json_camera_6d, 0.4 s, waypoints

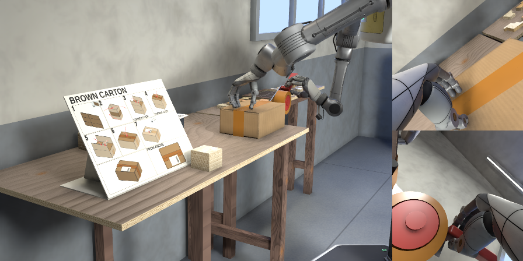R 434 -205 2311, -84 -13 53, -25 -77 -58, 16, tips 15 30 135, 25 63 134, 6 63 134, -11 63 130. L 195 -103 1973, -1 97 24, 83 14 -54, 46, tips 14 -20 134, 25 -82 135, 6 -82 135, -12 -83 131. Base. Camera 485, 0 -97 -24
{"right": {"position": [0.434, -0.205, 2.311], "rotation": [-0.486, 0.622, -0.614, -0.252, -0.772, -0.583], "gripper": 0.016, "thumb": [0.015, 0.030, 0.135], "index": [0.025, 0.063, 0.134], "middle": [0.006, 0.063, 0.134], "ring": [-0.011, 0.063, 0.130]}, "left": {"position": [0.195, -0.103, 1.973], "rotation": [0.558, -0.199, 0.805, 0.830, 0.141, -0.540], "gripper": 0.046, "thumb": [0.014, -0.020, 0.134], "index": [0.025, -0.082, 0.135], "middle": [0.006, -0.082, 0.135], "ring": [-0.012, -0.083, 0.131]}, "base": [0.000, 0.000, 0.000]}

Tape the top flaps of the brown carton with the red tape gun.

{"right": {"position": [0.435, -0.173, 2.319], "rotation": [-0.534, 0.450, -0.716, -0.151, -0.884, -0.443], "gripper": 0.001, "thumb": [0.011, 0.060, 0.124], "index": [0.024, 0.053, 0.131], "middle": [0.006, 0.055, 0.130], "ring": [-0.011, 0.059, 0.128]}, "left": {"position": [0.195, -0.100, 1.973], "rotation": [0.557, -0.199, 0.807, 0.831, 0.147, -0.537], "gripper": 0.048, "thumb": [0.014, -0.020, 0.134], "index": [0.025, -0.082, 0.136], "middle": [0.007, -0.082, 0.135], "ring": [-0.012, -0.083, 0.131]}, "base": [0.000, 0.000, 0.000]}
